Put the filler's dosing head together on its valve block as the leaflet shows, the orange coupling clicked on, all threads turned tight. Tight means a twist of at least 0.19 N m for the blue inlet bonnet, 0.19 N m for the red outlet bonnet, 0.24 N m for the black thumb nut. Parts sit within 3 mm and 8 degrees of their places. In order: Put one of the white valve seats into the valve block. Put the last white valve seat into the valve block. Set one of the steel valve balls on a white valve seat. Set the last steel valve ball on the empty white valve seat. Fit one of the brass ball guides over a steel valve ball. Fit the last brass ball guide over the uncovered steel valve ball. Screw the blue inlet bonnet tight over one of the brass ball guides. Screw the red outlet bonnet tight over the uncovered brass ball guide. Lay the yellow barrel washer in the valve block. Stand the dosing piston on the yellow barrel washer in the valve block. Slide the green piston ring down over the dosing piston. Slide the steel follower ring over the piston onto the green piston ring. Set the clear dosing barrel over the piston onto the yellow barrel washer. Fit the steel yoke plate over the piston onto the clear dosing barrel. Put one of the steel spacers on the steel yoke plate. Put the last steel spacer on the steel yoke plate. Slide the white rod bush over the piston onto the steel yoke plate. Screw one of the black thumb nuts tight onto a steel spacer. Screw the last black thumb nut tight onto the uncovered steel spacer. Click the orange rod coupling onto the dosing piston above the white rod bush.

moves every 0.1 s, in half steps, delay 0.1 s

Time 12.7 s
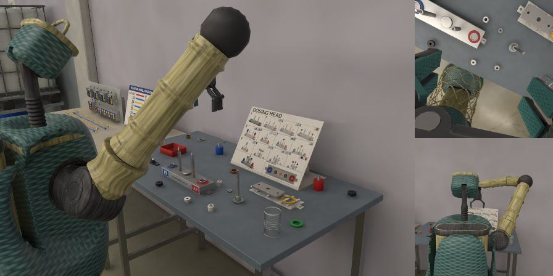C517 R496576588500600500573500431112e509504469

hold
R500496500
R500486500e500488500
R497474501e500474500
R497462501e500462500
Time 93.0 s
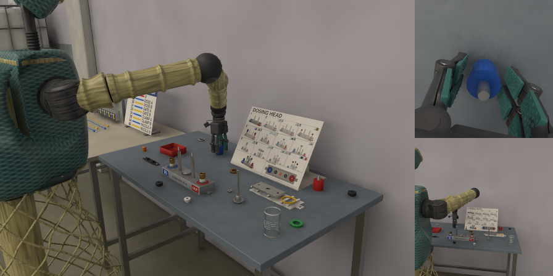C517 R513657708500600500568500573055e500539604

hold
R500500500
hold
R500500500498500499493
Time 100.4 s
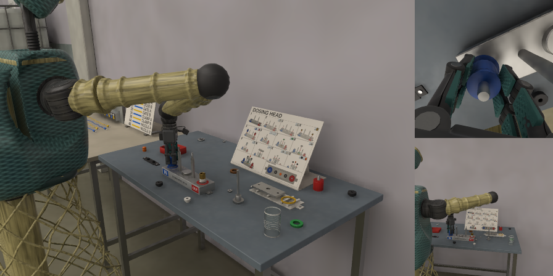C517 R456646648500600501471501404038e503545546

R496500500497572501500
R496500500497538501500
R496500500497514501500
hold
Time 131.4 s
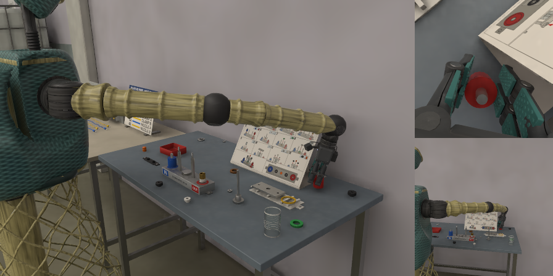C517 R606650591476597509533499594039e505568558

R497396501e502450473
R496390502499500502500e498450476
R497388501e498450485
R497388501
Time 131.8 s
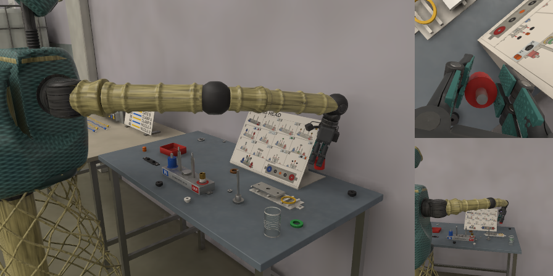C517 R605627591476597509533500594039e504556553

R499384502
R495394501
R489410503500496500500
R480430502500494500500
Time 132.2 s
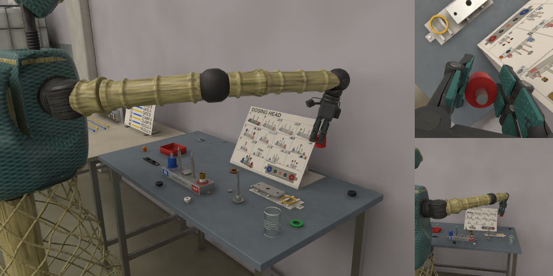C517 R605607591476597509533500595039e504548552

R460458504500488500500
R439484505500480500500e480486420
R414502504501474503500e471500401
R395512507501468503500e465506395
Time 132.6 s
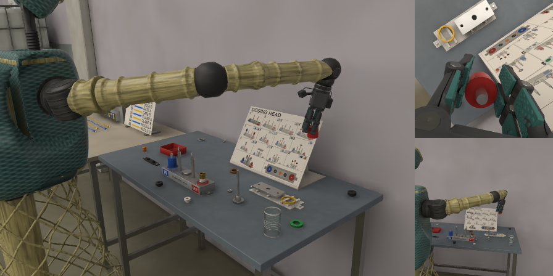C517 R593600591475597505519500598039e499542534

R389516510502466501500
R387520509501466503500
R386522511501466503500
R388524512501464503500
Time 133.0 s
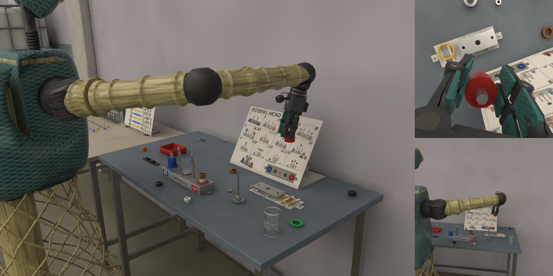C517 R569604592475597498493500600039e492543515

R388526512501464503500
R388530512501466503500e474526450
R388530512501466503500
R389530510499466502500
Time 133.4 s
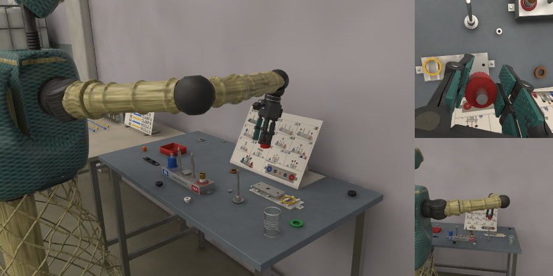C517 R546610594476597492468500595039e486547504

R392530509499466502500
R391532507501466503500
R391534507501466503500
R394538506501466503500
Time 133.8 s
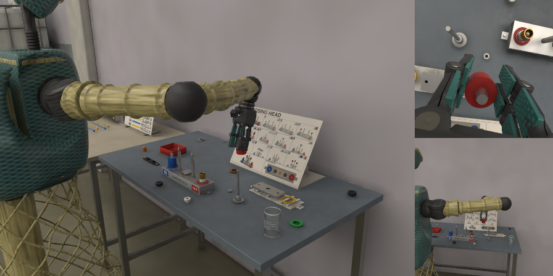C517 R522617595479597486445501584039e481550496

R396540505501466503500
R398542506501468503500
R399540509501468503500
R406538509500472500500
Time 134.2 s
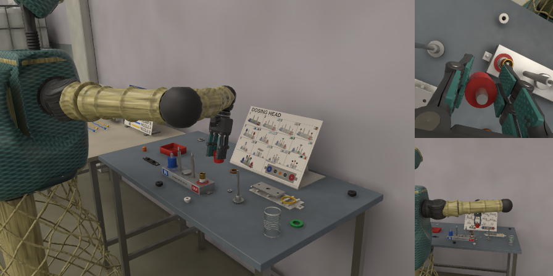C517 R501625596483597481426500568039e479552492

R421534506500476500500
R441528504501482503500e499512497
R467524504501490503500
R487522502
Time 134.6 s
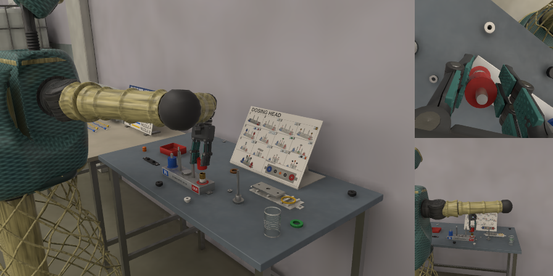C517 R488631597485597479418500557039e479553492

hold
R497502501
hold
hold
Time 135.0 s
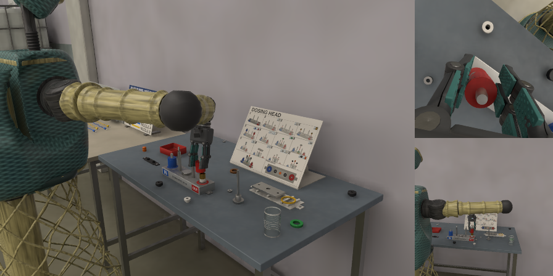C517 R487633597485597479418500557039e479554492

hold
hold
R501500503
hold
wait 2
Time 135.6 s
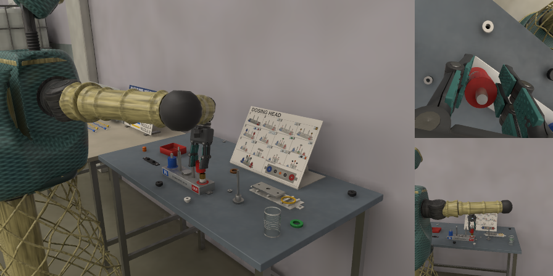C517 R488634597485597479418500557039e479554493

R503502502
R506506501
R506514501
R502520501
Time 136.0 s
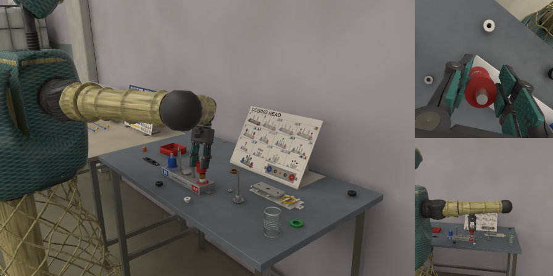C517 R488634597485597479418500557039e480554493

R500524500
R500526500
R499526502
R499526502
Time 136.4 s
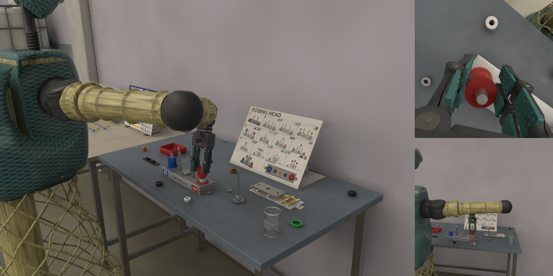C517 R489640597485597479418500557039e481555494

R500520500
R500514500
hold
hold
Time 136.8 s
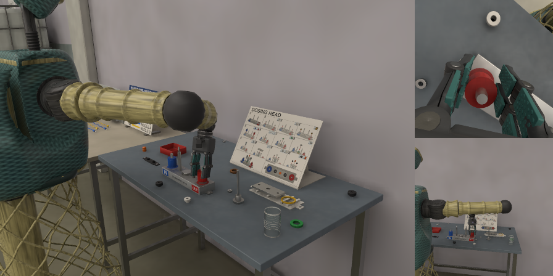C517 R489644597485597479418500557039e481555495

R500502500500500500512
hold
hold
hold
